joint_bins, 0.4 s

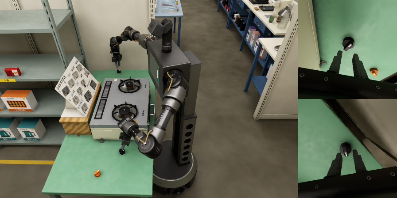R joints 76 78 -122 51 -49 24 -58, 304 -794 923, 0 0 -100, -75 -67 0, 28. L joints 55 45 -82 122 -72 -47 -41, 438 233 930, 35 -11 -93, 28 96 0, 28. Torso joints 886. Base. Camera 467 1164 2120, -18 -74 -65, -96 27 -4

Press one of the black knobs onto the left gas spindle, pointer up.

125 125 127 123 130 132 128 65 129 126 127 127 127 127 129 64 128 128 128 128
